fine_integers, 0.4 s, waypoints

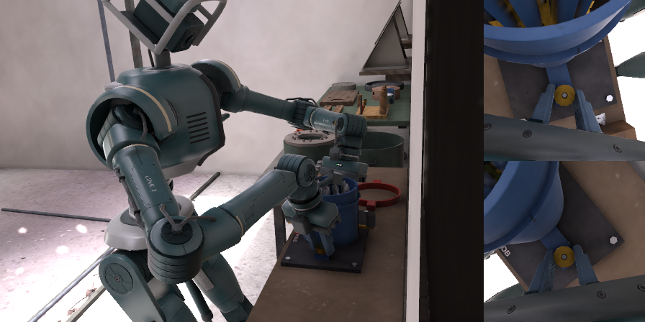R 411 -104 35, 16 31 -94, 90 -44 1, 29. L 412 115 35, -16 -31 -94, -90 44 1, 29. Base. Camera 585 -1039 540, -33 90 -30, 94 32 -8
41063,-10446,3455,-24846,-15422,-4522,2853,41239,11458,3486,14928,-24025,2585,2899,0,0,0

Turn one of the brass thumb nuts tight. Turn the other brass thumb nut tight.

41032,-10514,3460,-24444,-15864,-4430,4352,41231,11466,3384,15483,-23791,2631,4399,-2,-2,0
